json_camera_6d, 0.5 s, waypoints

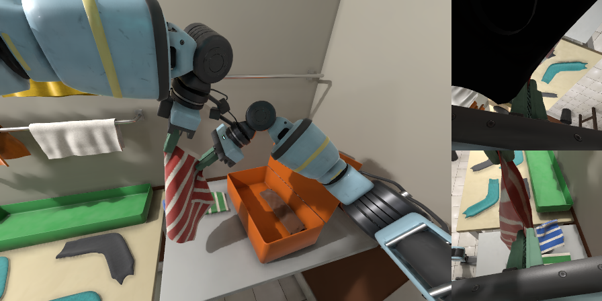R -72 40 428, -76 59 28, -25 -66 70, 2. L -133 -11 355, -48 71 51, 24 67 -71, 2. Base. Head -5 29. Camera 1349, 0 -88 -48
{"right": {"position": [-0.072, 0.040, 0.428], "rotation": [-0.596, -0.467, -0.653, -0.254, -0.662, 0.705], "gripper": 0.002}, "left": {"position": [-0.133, -0.011, 0.355], "rotation": [0.846, 0.216, 0.488, 0.236, 0.668, -0.705], "gripper": 0.002}, "base": [0.000, 0.000, 0.000], "head": [-0.079, 0.502]}

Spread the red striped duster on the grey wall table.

{"right": {"position": [-0.072, 0.040, 0.428], "rotation": [-0.596, -0.467, -0.653, -0.254, -0.662, 0.705], "gripper": 0.005}, "left": {"position": [-0.133, -0.011, 0.355], "rotation": [0.846, 0.216, 0.488, 0.236, 0.668, -0.705], "gripper": 0.006}, "base": [0.000, 0.000, 0.000], "head": [-0.078, 0.502]}
